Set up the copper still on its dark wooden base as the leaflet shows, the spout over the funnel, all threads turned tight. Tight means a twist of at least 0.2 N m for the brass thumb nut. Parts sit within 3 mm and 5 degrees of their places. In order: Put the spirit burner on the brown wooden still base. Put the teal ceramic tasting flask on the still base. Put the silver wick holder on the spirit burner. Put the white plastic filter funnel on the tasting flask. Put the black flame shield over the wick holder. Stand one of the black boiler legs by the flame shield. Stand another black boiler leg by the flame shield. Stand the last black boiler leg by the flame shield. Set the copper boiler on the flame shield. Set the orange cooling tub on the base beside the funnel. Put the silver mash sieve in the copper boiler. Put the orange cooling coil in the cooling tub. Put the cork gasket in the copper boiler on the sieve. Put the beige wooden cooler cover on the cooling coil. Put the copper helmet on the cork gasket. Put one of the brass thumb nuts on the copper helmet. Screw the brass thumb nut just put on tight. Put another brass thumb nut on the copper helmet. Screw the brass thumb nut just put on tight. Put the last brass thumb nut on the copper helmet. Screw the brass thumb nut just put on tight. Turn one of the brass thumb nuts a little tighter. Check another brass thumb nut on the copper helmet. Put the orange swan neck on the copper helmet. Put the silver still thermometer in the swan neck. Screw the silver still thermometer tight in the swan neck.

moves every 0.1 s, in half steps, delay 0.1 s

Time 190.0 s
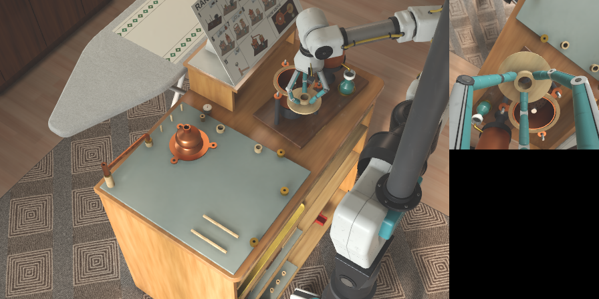C554 R546848551499600500415499553030t500479698i519511699m481510699e637771536

R568438613m520491493
R564442616
R559446621
R556452625
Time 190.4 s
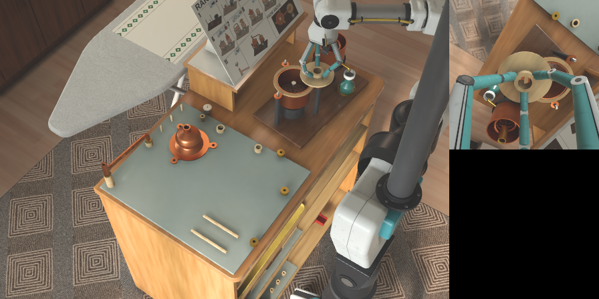C554 R556839569500600500415500553030t500479698i519511699m482511699e641770533

R552456628
R550458628
R547460630
R547462630
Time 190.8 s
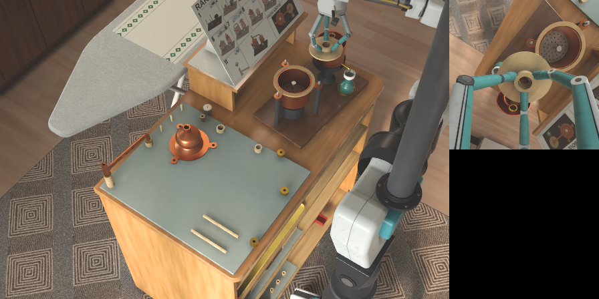C554 R564832590499600499415500553030t500479698i520511699m482511699e638769535

R546470623
R535502595e460500524
R524538561e475502514
R514556527e491504507
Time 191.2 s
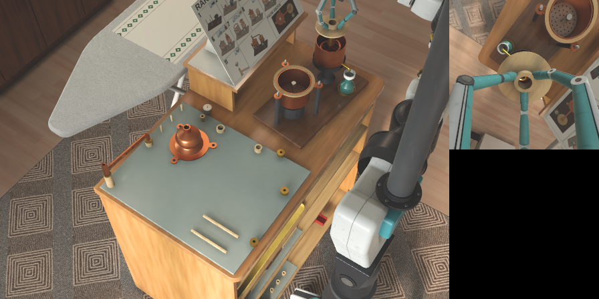C554 R570832607500600499415500553030t500479698i520511699m482511699e631769538

R507552509e498506502
R502532500
hold
R499504496
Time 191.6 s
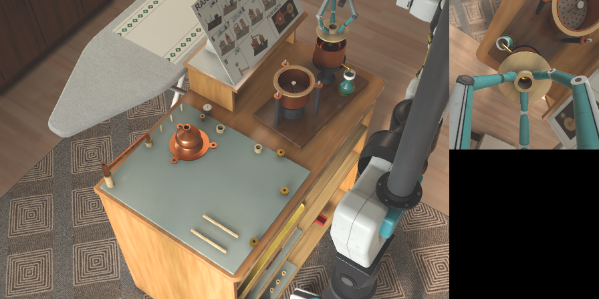C554 R570839609500600500415500553030t500479698i520511699m482511699e631770538

hold
hold
R501496496
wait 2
R501494496
hold
Rt500513497i479489492
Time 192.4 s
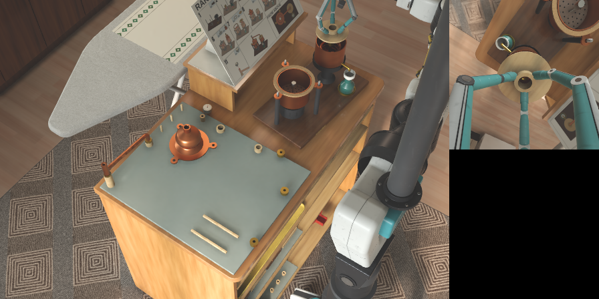C554 R570839609500600500416500554030t500479698i520511699m482511699e632770538

hold
hold
R501498494
R503502492502500502500
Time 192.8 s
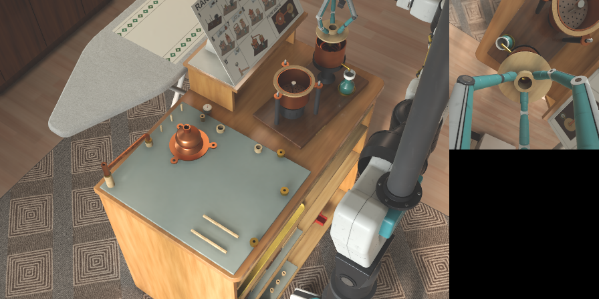C554 R570839609500600500416500553031t500479699i519511699m482511699e632770538

R503506492
R503510492
R501512494
R501512496
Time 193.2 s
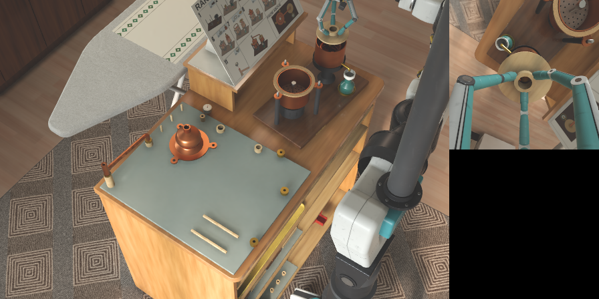C554 R571841608499600501416499553031t500479699i519511699m482511699e633770538

R501512496
R501512496
R501512496
R501512496
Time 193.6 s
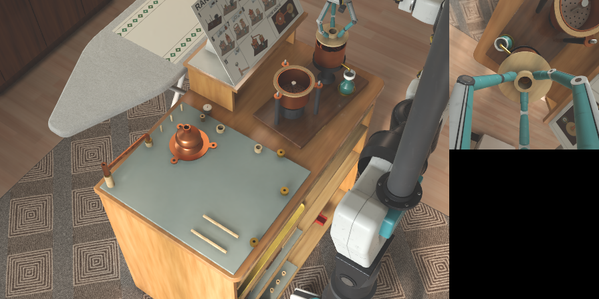C554 R571843608499600501416499553031t500479699i519511699m482511699e633770538

R501512496
R501512496
R501512496
R500512498
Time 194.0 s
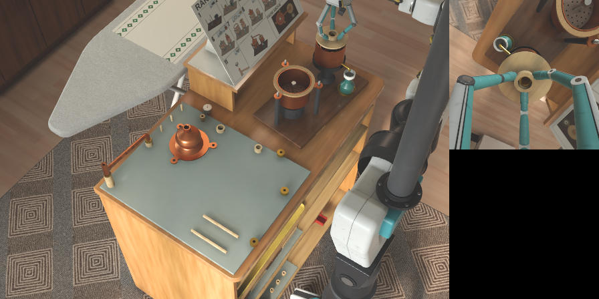C554 R571846608499600501416499553031t500479699i519511699m482511699e633771538

R500512498
R501512496
R501512496
R501510496
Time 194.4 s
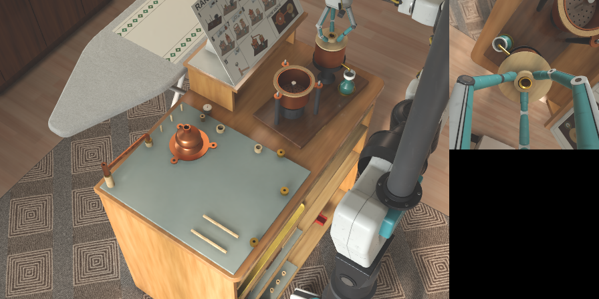C554 R571848608499600501416499553031t500479699i519511699m482511699e633771538

hold
R499502496
hold
R499498496
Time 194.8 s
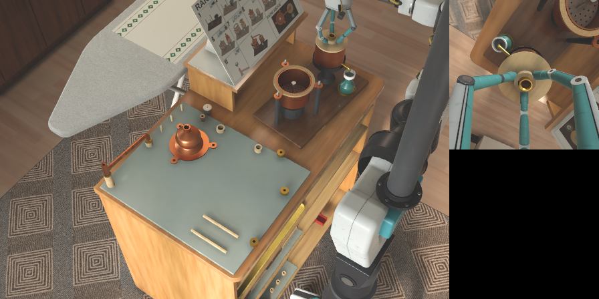C554 R571849608499600501416499553030t500479699i519511699m482511699e633771538

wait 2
Rt500509498i485492495m514493496
Rt500503499i496498499m504498499
Rt500499500i501500500m499500500
Rt500499500i501501500m499501500
Rt500498500i501501500m499501500
Rt500498500i502501500m498501500
Rt500493500i506503500m494504500
Rt500491500i508504500m493505500
Rt500490501i508504501m492505501
